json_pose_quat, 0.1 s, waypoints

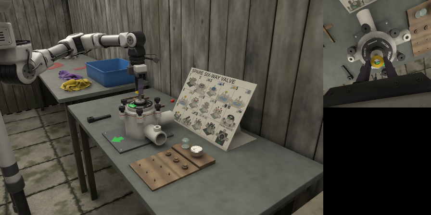R 669 -178 982, 0 0 -100, -29 -96 0, 36. Base. Camera 65 -1056 1310, 60 71 -37, 76 -65 -3
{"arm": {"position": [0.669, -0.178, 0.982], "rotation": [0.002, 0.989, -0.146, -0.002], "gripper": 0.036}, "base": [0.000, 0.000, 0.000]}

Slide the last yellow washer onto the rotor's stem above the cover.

{"arm": {"position": [0.669, -0.178, 0.968], "rotation": [0.001, 0.998, -0.062, -0.002], "gripper": 0.026}, "base": [0.000, 0.001, 0.000]}
